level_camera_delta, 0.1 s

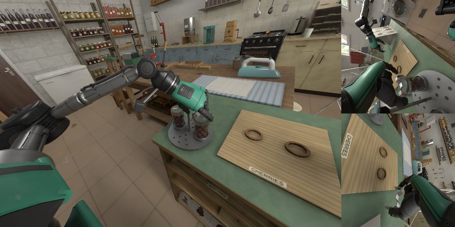R 415 263 149, 49 87 10, -21 0 98, 40, tips 16 9 124, 15 84 125, 6 45 63, -10 43 56, -22 41 51. L 63 248 318, 31 87 39, -79 0 62, 50, tips 14 -2 124, 15 -90 126, 6 -44 68, -10 -41 61, -22 -40 54. Base. Camera 382, -8 58 81, 99 14 0

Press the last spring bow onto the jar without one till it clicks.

R500500500500500500485t503541490i504459489m500500500r500500500l501499501 L468475499500500500501t500500500i500500500m500500504r500502503l500501504 B500500500
